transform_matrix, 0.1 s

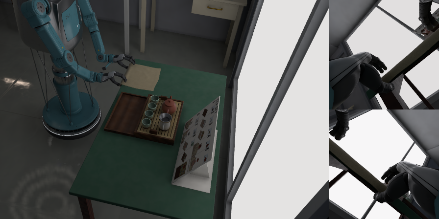R 484 -103 -2, 87 -1 -50, 50 0 87, 46, tips 16 15 125, 21 77 125, 4 77 125. L 485 93 -3, 87 -1 -50, -50 0 -87, 45, tips 15 -16 124, 21 -77 125, 4 -77 126. Base. Camera 962 -1547 1280, -9 70 -71, 98 20 8
right matrix: 0.007 0.499 0.867 0.484 1.000 -0.003 -0.006 -0.103 -0.001 0.867 -0.499 -0.002; gripper: 0.046; thumb: 0.016 0.015 0.125; index: 0.021 0.077 0.125; middle: 0.004 0.077 0.125
left matrix: -0.008 -0.500 0.866 0.485 -1.000 0.003 -0.007 0.093 0.001 -0.866 -0.500 -0.003; gripper: 0.045; thumb: 0.015 -0.016 0.124; index: 0.021 -0.077 0.125; middle: 0.004 -0.077 0.126
base: 0.000 0.000 0.000

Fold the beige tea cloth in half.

right matrix: 0.014 0.499 0.867 0.482 1.000 -0.007 -0.012 -0.103 0.000 0.867 -0.499 0.001; gripper: 0.039; thumb: 0.015 0.020 0.125; index: 0.021 0.072 0.125; middle: 0.004 0.072 0.125
left matrix: -0.008 -0.500 0.866 0.483 -1.000 0.003 -0.007 0.093 0.001 -0.866 -0.500 -0.001; gripper: 0.038; thumb: 0.015 -0.020 0.124; index: 0.021 -0.072 0.125; middle: 0.004 -0.072 0.126
